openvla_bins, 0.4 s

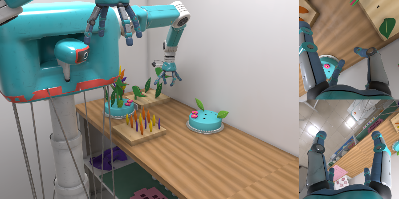R -88 -157 756, 0 93 37, 82 -21 53, 126, tips 0 -73 123, 72 0 123, 0 72 123, -72 0 123. L 107 -93 1744, -3 95 30, -61 -26 75, 36, tips 0 24 123, 96 0 108, 0 -25 123, -94 0 110. Base. Camera 738, -1 -93 -37

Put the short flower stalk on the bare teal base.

128 128 128 128 128 128 255 128 128 128 128 128 128 128 128 128 128 128 128 85 123 153 131 220 163 72 128 128 128 128 128 128 128 128 128 128 128 128 128 128 128
